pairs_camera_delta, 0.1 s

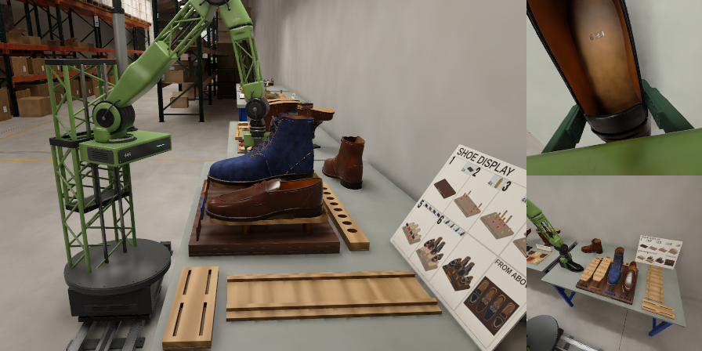R -25 -41 1649, -1 96 29, 100 0 3, 78. Base. Camera 467, 1 -96 -29

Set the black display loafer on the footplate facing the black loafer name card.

position x=+0 y=+0 z=+0 rotation rx=+0.0 ry=+0.0 rz=-0.1 grip=-9 | base forward=+0 left=+0 turn_left=+0.0
